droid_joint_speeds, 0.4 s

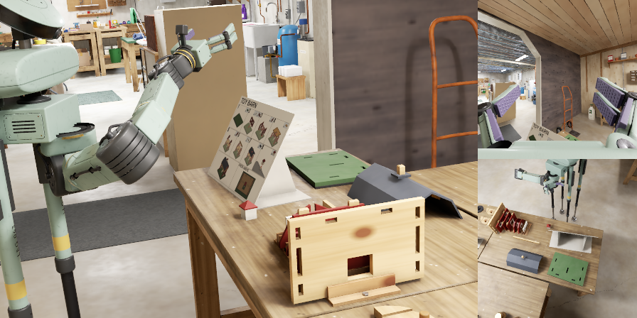R joints 54 104 -54 139 10 -29 -70, 552 294 517, 38 84 39, 91 -41 -2, 120. Torso joints 605. Base. Camera 808 -1385 614, -12 96 -26, 99 11 -7

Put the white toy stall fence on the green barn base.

[0.37, 0.09, -0.15, -0.06, -1.24, 0.95, 1.38, 0.00, 0.001, 0.000, 0.000, 0.000]
